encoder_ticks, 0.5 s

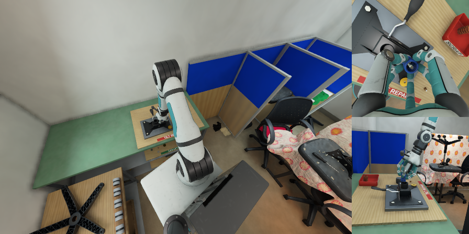R joints 16 48 115 -2 -8 110, 591 -153 944, 41 -12 -91, -53 -83 -13, 28, tips 0 -22 145, 22 -8 146, 13 17 145, -13 19 146, -22 -8 145. Torso joints 876. Base. Camera 2 140 1813, 47 -37 -80, -61 -79 0
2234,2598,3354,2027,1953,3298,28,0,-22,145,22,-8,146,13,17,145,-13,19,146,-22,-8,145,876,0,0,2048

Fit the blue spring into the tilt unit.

2233,2620,3345,2031,1939,3295,13,0,-16,142,13,-5,142,9,10,141,-9,8,140,-13,-1,140,876,0,0,2048
